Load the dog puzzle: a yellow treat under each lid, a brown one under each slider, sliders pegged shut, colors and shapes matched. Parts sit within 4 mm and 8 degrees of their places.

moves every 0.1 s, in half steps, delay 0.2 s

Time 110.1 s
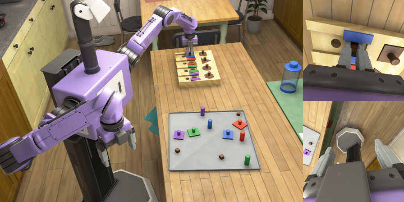C539 R458692418500600500423500436094e383671405 L540765689500600500600500502016e501668627

hold
L500500500
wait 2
L501476498
L502454492
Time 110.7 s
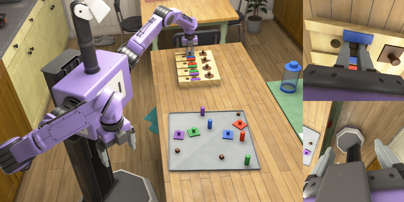C539 R458692417500600500423500436094e383671405 L540765688500600500600500502021e501668627

L513436464501502498500
L521434433500504500509
L534446401500508500500e510436427
L540464384500510500500
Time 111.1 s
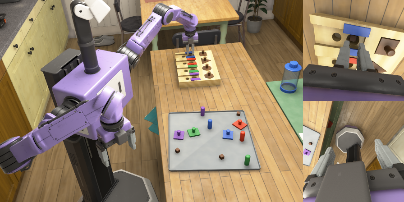C539 R458692418500600500423500436094e383671405 L541758685500600500600500501021e500664625

L544480375500512500500
L544490370499512502500
L544496370499512502500
L545498369499512502500
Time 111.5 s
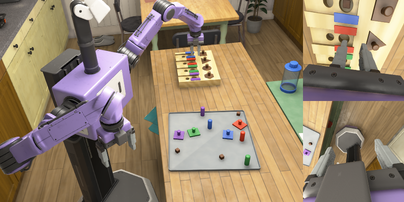C539 R458692417500600500423500436094e383671405 L548752666501600501600499495030e502653612

L545500369498514499500e510480427
L545500369498514499500
L544500370498512499500
L544500370500512500500
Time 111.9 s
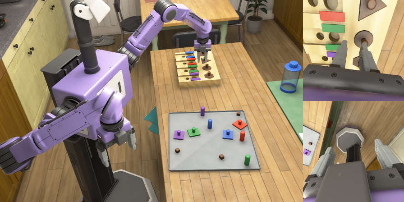C539 R458692418500600500423500436094e383671405 L555751644500600501599500488030e504649600

L544500370500512500500
L544500370499512502500
L544500370497512501500e508506433
L546500371497512501500
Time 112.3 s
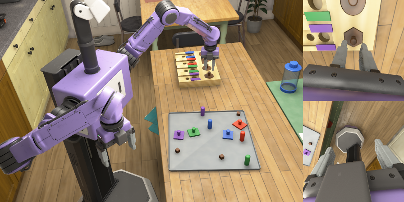C539 R458692418500600500423500436094e383671405 L563751623500600501598500481030e505647588

L546500371498512499500
L547500370500512500500
L544500370500512500500
L544500370500512500500
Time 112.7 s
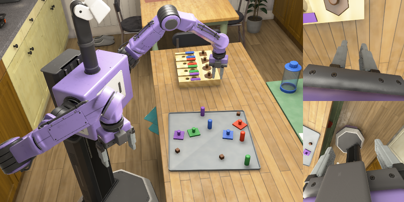C539 R458692417500600500423500436094e383671405 L571751601500600500597500474030e506648577

L544500370498512499500
L544500370498514499500e512530443
L546502371498514499500
L544506370498512499500
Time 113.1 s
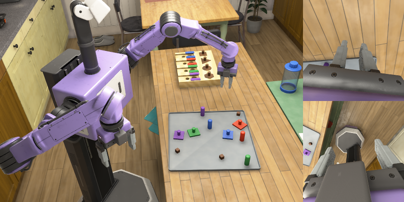C539 R458692417500600500423500436094e383671405 L578751579500600500595500467030e508651567

L542512380500512500500
L538516394500512500500
L527520420500510500500
L519522447498508499500
